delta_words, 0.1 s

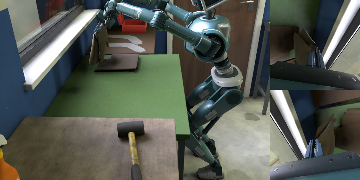R -227 485 1951, -63 77 -13, 77 63 -2, 7. L -249 484 1702, -60 76 24, -78 -63 5, 7. Base. Camera 1565, -2 47 88, 100 4 0

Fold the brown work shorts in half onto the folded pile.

R left 4 up 1 away 4 tipleft 1 close 3 L left 4 up 1 away 3 tipleft 1 close 1 B500500500
